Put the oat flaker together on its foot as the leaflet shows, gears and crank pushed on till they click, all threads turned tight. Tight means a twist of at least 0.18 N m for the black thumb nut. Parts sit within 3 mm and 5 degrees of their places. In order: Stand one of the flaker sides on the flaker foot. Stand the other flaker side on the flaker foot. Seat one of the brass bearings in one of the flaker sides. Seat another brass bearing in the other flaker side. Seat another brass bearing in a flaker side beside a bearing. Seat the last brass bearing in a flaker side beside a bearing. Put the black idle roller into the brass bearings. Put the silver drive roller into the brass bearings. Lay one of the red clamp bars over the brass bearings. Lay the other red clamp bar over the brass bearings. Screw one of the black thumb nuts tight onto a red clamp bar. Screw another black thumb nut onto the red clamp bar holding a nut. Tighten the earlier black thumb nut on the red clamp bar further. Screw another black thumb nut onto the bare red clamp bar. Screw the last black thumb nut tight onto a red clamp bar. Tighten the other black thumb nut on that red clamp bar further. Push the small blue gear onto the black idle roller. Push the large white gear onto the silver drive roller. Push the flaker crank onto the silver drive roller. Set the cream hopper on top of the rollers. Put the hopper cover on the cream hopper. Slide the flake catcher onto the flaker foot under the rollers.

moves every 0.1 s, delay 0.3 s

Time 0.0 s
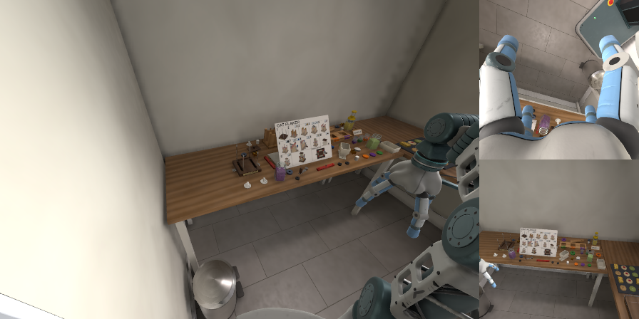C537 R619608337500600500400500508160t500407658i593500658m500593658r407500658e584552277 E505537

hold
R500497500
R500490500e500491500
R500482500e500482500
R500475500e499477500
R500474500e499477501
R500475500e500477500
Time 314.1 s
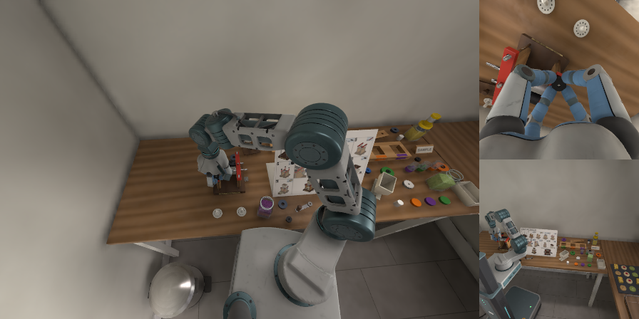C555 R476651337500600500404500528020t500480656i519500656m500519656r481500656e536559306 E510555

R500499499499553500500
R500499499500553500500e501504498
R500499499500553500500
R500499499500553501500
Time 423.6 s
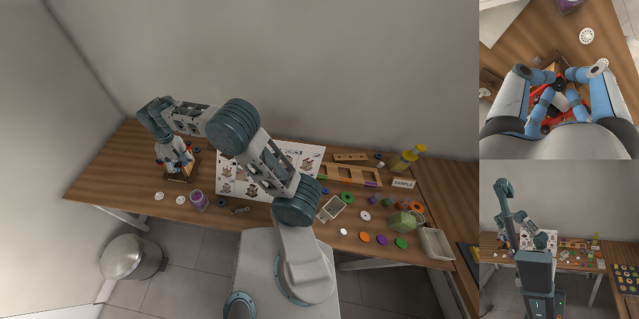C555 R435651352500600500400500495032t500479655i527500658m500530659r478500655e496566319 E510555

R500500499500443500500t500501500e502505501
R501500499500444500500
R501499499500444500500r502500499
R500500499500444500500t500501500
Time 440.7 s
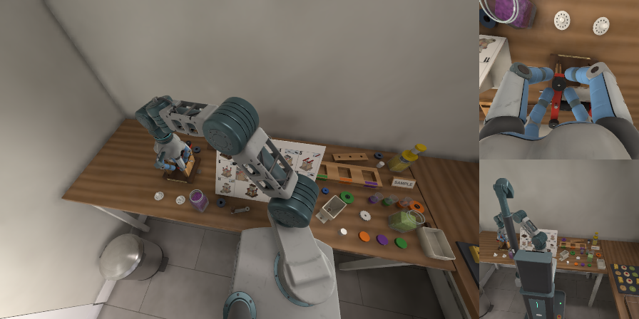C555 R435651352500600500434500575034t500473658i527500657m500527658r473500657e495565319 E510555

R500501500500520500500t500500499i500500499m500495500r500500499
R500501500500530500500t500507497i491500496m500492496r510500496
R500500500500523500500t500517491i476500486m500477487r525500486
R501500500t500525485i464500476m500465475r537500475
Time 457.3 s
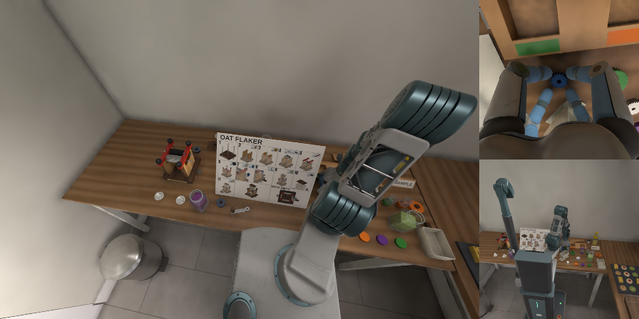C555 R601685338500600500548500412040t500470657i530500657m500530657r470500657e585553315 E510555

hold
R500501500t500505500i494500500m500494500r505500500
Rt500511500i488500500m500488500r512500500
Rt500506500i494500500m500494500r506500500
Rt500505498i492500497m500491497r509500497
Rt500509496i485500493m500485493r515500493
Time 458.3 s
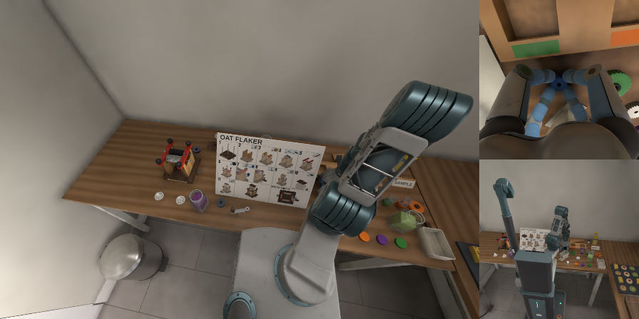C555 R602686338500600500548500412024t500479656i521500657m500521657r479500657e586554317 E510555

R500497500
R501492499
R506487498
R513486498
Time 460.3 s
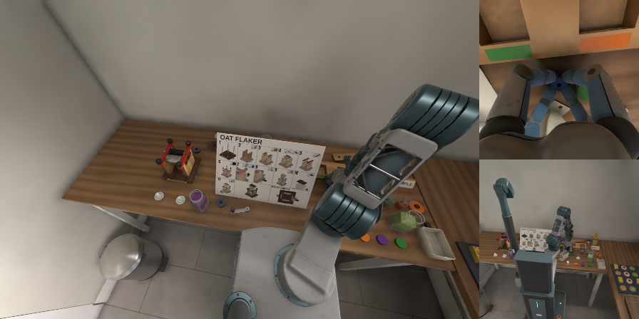C555 R610686337500600499549499413022t500480656i521500656m500521657r479500656e591555316 E510555

Rt500505498i491500496m500491496r509500496
Rt500499500i499500500m500499500r499500500
Rt500498500i502500500m500502500r498500500
Rt500496500i504500500m500504500r496500500
Rt500492500i508500500m500509500r492500500
Rt500491500i510500500m500510500r491500500
Rt500491501i511500501m500510500r491500501
Rt500493501i509500501r493500501
Ri505500501m500502500r496500501
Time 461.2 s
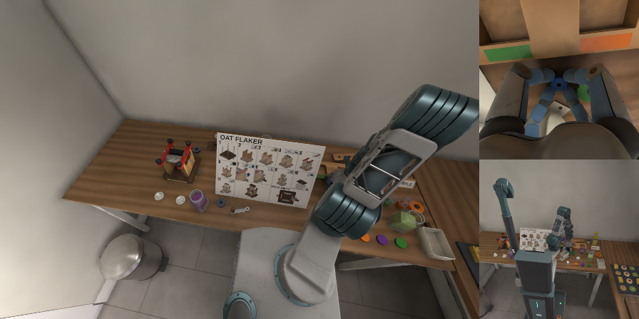C555 R610686337500600499549499413031t500475656i524500656m500525657r475500656e591555316 E510555

R500500501t500504499i491500498m500490498r509500498
R500499501t500514495i477500491m500476491r523500491
R500498500t500524489i464500481m500464481r536500480
R499497499t500521490i470500482m500470482r530500482
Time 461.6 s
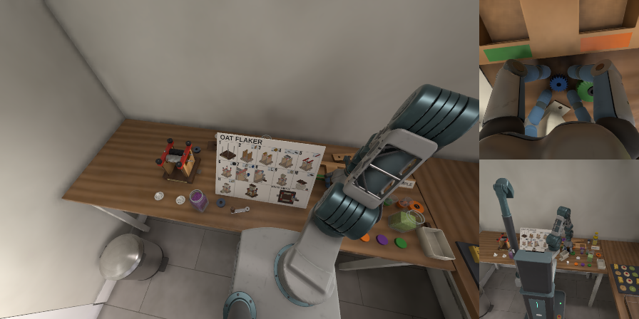C555 R610686337500600499549499413048t500467657i533500657m500534657r467500657e591555316 E510555

R499496500t500488506i515500507m500518508r484500507
R500497501t500483509i521500509m500525510r478500509
Rt500481508i524500509m500527510r474500509
Rt500494502i509500503m500510503r490500503
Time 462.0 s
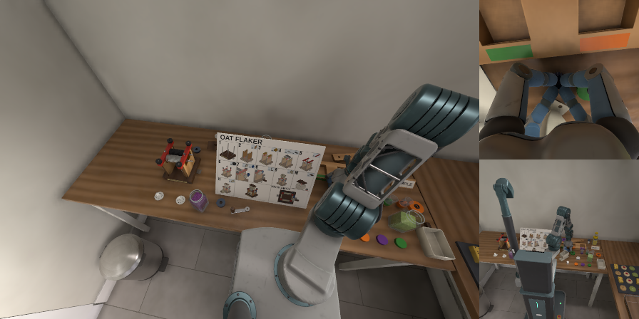C555 R610685337500600499549499413012t500482650i516500650m500513649r485500650e591554315 E510555

Rt500501499i499500499m500499499r501500499
Rt500504498
R500498500
R500495500
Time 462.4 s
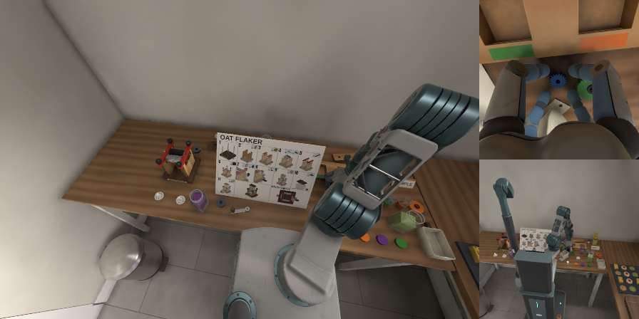C555 R610685337500600499549499413052t500465659i536500659m500536659r464500659e590554315 E510555

R500490499m500499500r501500500
R500484500e493492486
R500482500
R500485499
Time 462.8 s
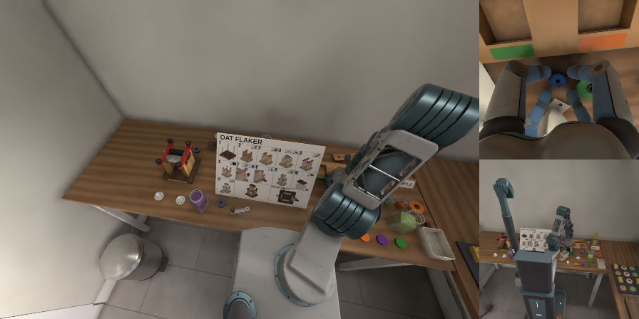C555 R610684337500600499549499413045t500468657i532500658m500532657r468500657e590554314 E510555

R499490500
hold
hold
hold
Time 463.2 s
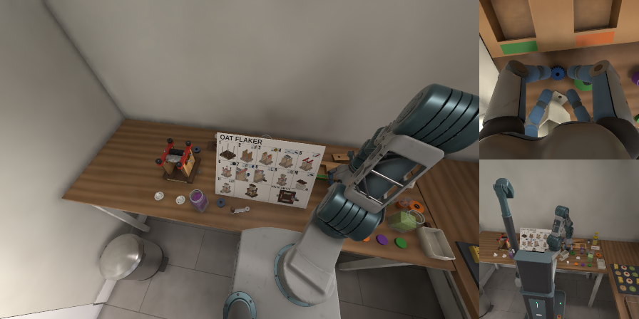C555 R610677337500600499549499413044t500468657i532500658m500532657r468500658e586550309 E510555

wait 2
Rt500491503i512500503m500509503r488500503
Rt500471506i543500504m500529506r457500504
Rt500451503i573500493m500549503r427500493
Rt500451497i577500479m500552497r423500479
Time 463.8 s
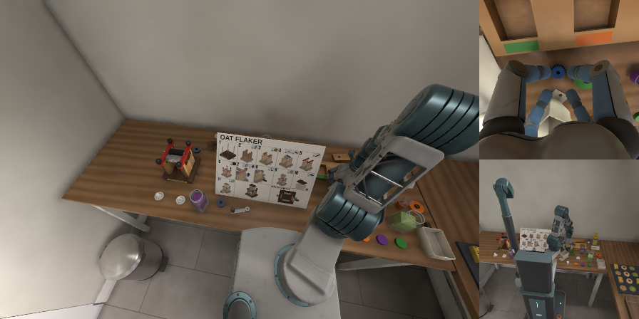C555 R610676337500600499549499413044t500468657i532500658m500532657r468500658e586550308 E510555

Rt500466494m500537494
hold
Ri511500491r488500491
Rr495500496
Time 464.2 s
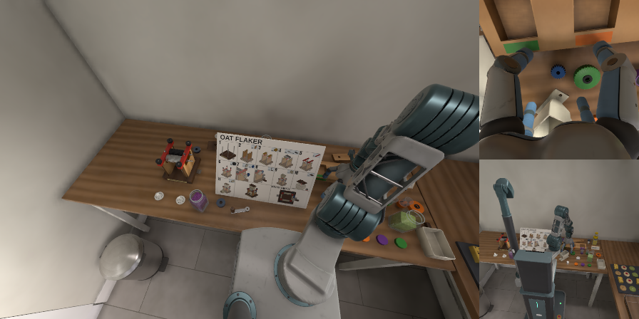C555 R610676337500600499549499413133t500422662i596500656m500574662r405500656e586550308 E510555

Rt500506500m500494500r497500497
Rt500512500m500488500r499500499
Rt500512500m500488500
Rt500511500m500489500
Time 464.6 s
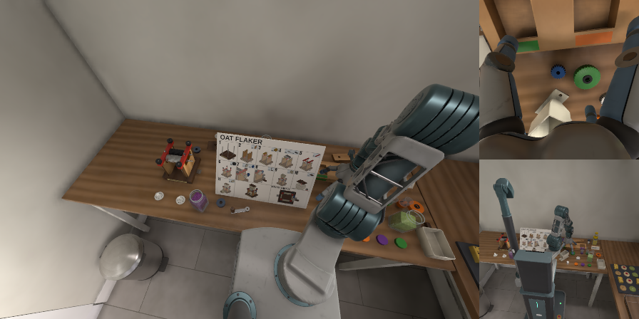C555 R610676337500600499549499413160t500407657i623500639m500593657r377500639e586550308 E510555

Rt500511500m500489500
Rt500511500m500489500
Rt500511500m500489500
Rt500511500m500489500
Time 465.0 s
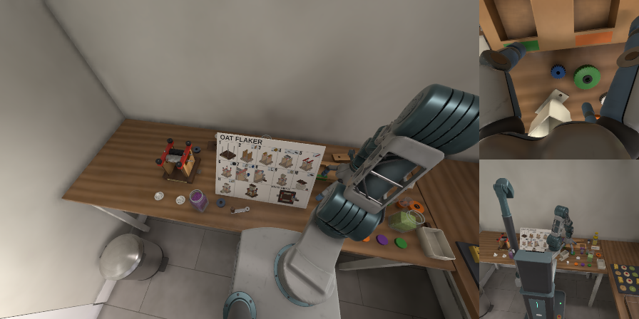C555 R610676337500600499549499413140t500420658i624500638m500580658r376500638e586550308 E510555

Rt500511500m500489500
Rt500511500m500489500
Rt500512500m500489500
Rt500512500m500489500
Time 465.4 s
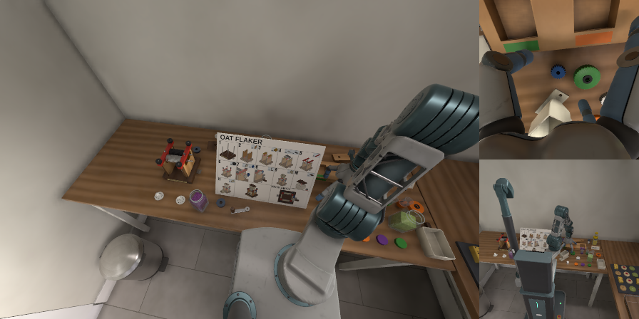C555 R610676337500600499549499413114t500434658i624500638m500567658r376500638e586550308 E510555

Rt500512500m500488500
Rt500512500m500488500
Rt500513500m500487500
Rt500513500m500487500
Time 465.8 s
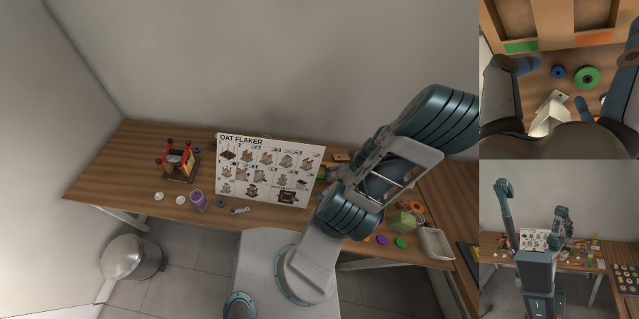C555 R610676337500600499549499413086t500449658i624500638m500554658r376500638e586550308 E510555

Rt500506500m500487500
Rt500505500m500494500
Rt500501499m500497499
Rt500507498i499500501m500492497r502500502
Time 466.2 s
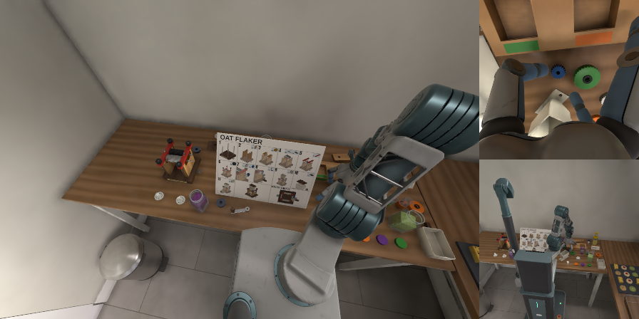C555 R610676337500600499549499413056t500465658i624500638m500540658r376500638e586550308 E510555

Rt500501500i501500500m500498500r500500501
Rt500505499i498500502m500492498r502500502
Rt500509497i494500505m500486495r506500505
Rt500498501i500500499m500501501r499500499
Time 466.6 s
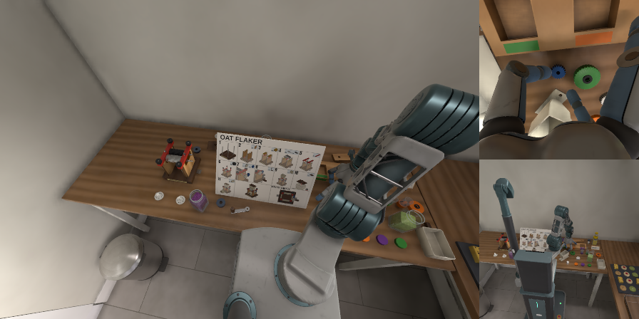C555 R610676337500600499549499413043t500470657i624500638m500532657r376500638e586550308 E510555

Ri502500498
hold
hold
hold
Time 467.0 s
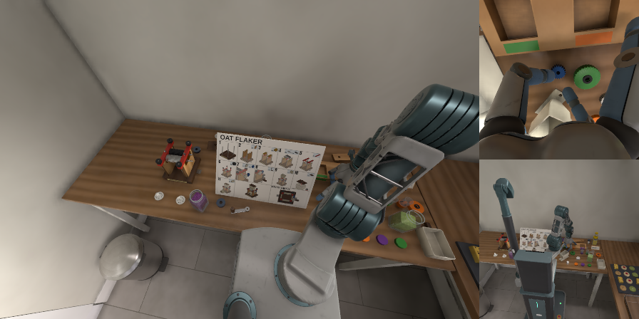C555 R610676337500600499549499413026t500477655i620500641m500521654r380500641e586550308 E510555

Rm500501500
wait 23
R500499500
R500495500
R500491500
R500486500500504500500
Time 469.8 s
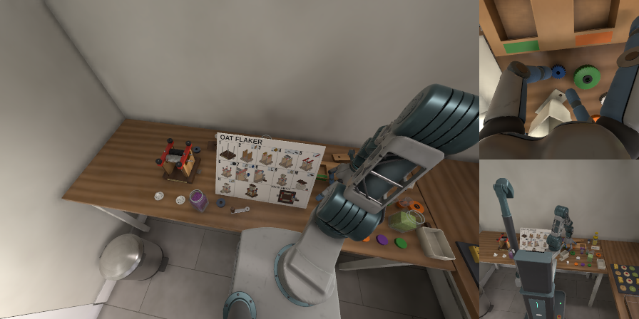C555 R610676337500600499549499413041t500470658i624500638m500530658r376500638e586550308 E510555

R500484500500508500500
R500485499500513500500
R500489499500517500500
R500495500501518500500
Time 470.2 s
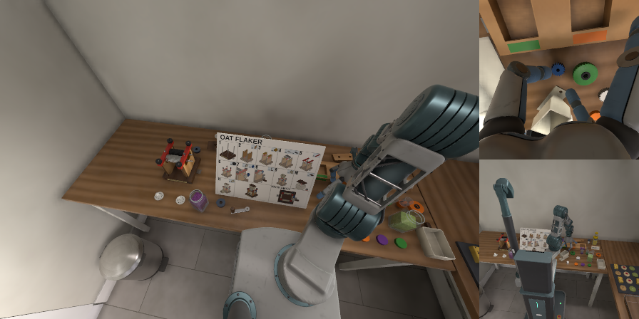C555 R610671337500600499546499411041t500470658i624500638m500530658r376500638e583549305 E510555

R500502500501516500500
R501516499500511500500
R501528499500507500500
R500529500
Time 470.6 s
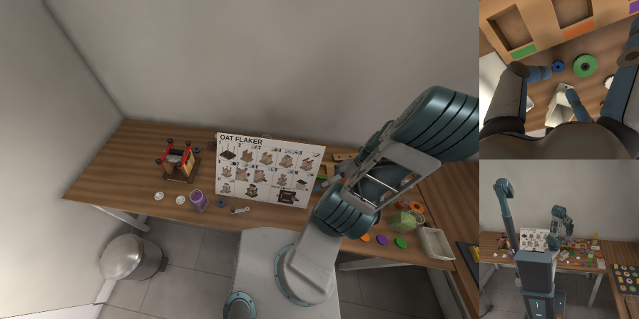C555 R610668337500600500523500403041t500470658i624500638m500530658r376500638e580547302 E510555

R499522500
R499511500
R500503500
hold
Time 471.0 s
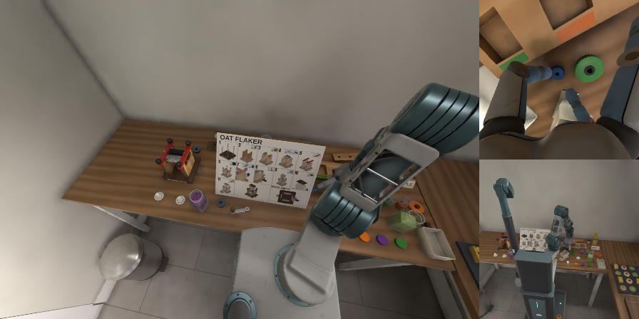C555 R610678337500600500514500401041t500470658i624500638m500530658r376500638e585550309 E510555

hold
R500504501
R499508501
R499512502
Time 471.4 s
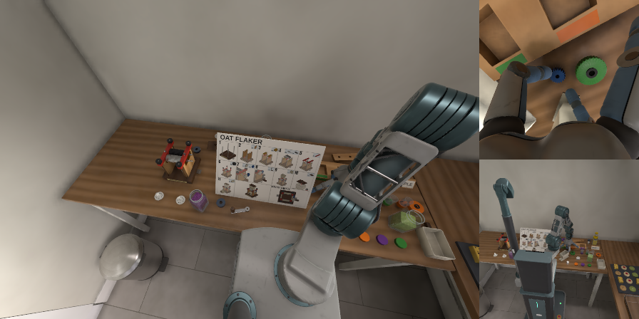C555 R610680337500600500514500401041t500470658i624500638m500530658r376500638e587551311 E510555

R499514502
R499512501
R500508500
R500504500
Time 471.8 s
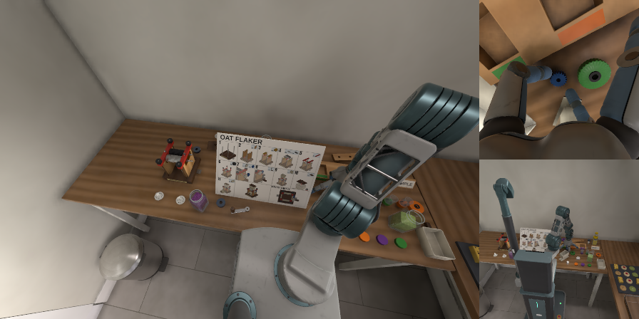C555 R610684337500600500515500401041t500470658i624500638m500530658r376500638e589553313 E510555

hold
hold
Rt500512500m500488500
hold
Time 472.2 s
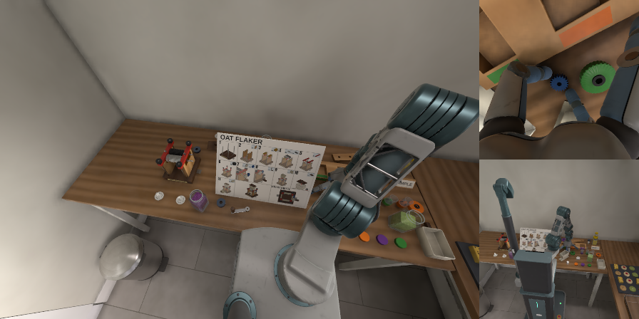C555 R610686338500600500515500401041t500470658i624500638m500530657r376500638e591555316 E510555

Rt500503499m500496499
Rt500507496i497500503m500489495r504500504
Rt500512493i494500505m500482490r507500506
Rt500514494i493500506m500480490
Ri493500505r507500505
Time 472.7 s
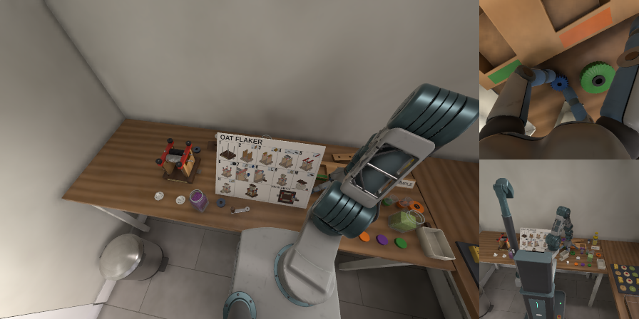C555 R610686338500600500515500401025t500478658i624500638m500523658r376500638e591555316 E510555

Ri493500505r507500505
Ri493500505r507500505
Ri493500505r507500505
Ri493500505r507500505
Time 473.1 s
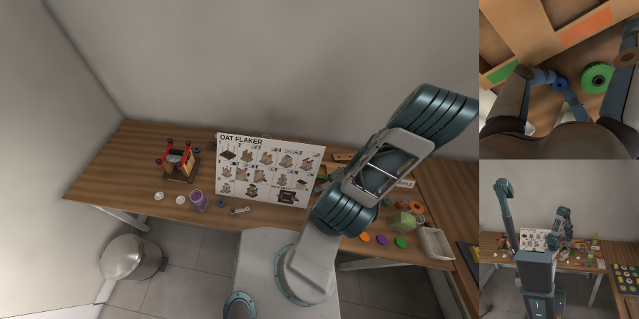C555 R610686338500600500514500401022t500480656i617500643m500521656r383500644e591555316 E510555

R500499500i493500504r507500504
R500495500t500511495i493500504r507500504
R500486500500499500500i492500504r506500503
R500475500500497500500i493500504r506500503
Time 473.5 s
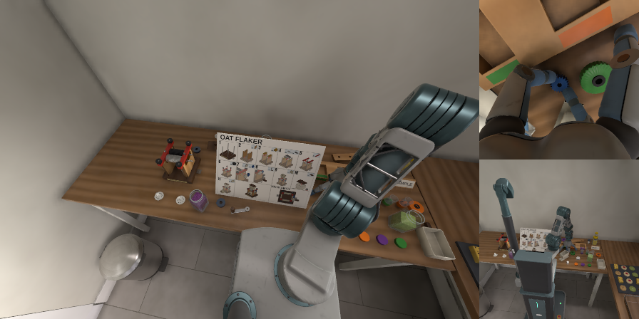C555 R610686338500600500514500401022t500480656i609500649m500521656r391500650e591555316 E510555

R500464499500493501500
R500454500501489502500i496500502r504500502
R500448500501486502500e476486460
R500445500501483503500
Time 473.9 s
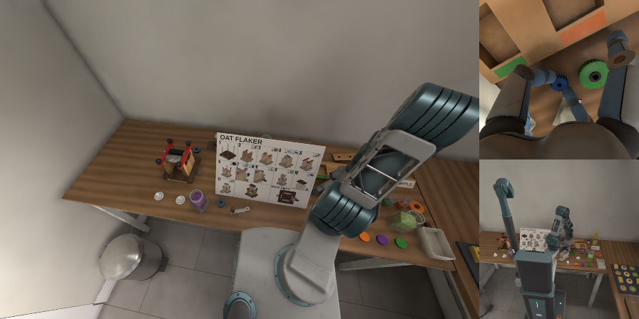C555 R610681338500600500517500401022t500480656i601500654m500521656r399500654e587552312 E510555

R500443500501482503500
R500443500501483503500
R500443500501483503500
R501443500501482503500
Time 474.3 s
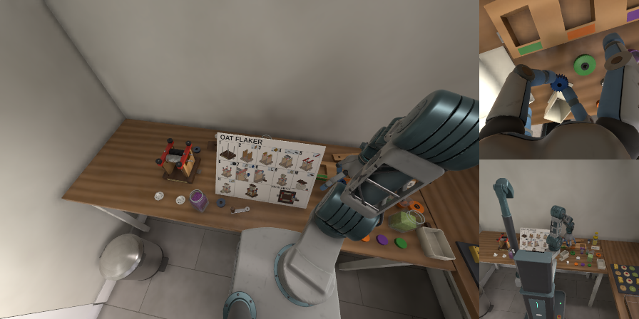C555 R610659338497600502536503407022t500480656i597500656m500521656r402500656e577546296 E510555

R500444501501482503500
R497445502501482504500
R490453503501482503500
R479466506501483503500
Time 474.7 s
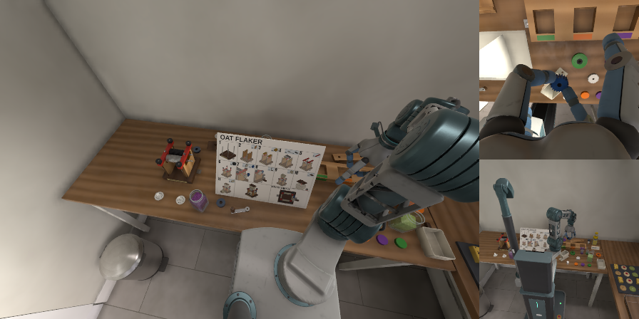C555 R610635337494600503558506419022t500480656i597500656m500521656r402500656e569545285 E510555

R465480509502483503500e497500501
R454493512503482503500
R447500514503482503500
R444502516503483503500
